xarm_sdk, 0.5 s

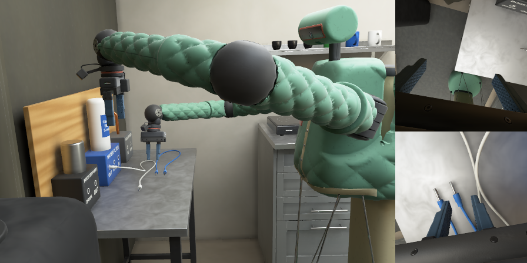R 774 -304 79, 3 30 -95, 99 -13 -1, 34. L 784 244 362, 0 0 -100, 0 -100 0, 110. Base. Camera 521 1230 523, 3 -98 -21, -100 -2 -4
right.set_servo_cartesian([773.6, -304.3, 79.2, -179.4, -17.7, 82.1])
right.set_gripper_position(260)
left.set_servo_cartesian([784.4, 244.0, 361.7, -179.9, 0.1, 0.0])
left.set_gripper_position(850)
base.move(0.0, 0.0, 0.0)

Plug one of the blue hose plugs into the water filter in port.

right.set_servo_cartesian([758.5, -318.3, 58.8, -179.5, -17.8, 87.0])
left.set_servo_cartesian([784.7, 243.6, 361.7, -179.9, 0.1, 0.0])
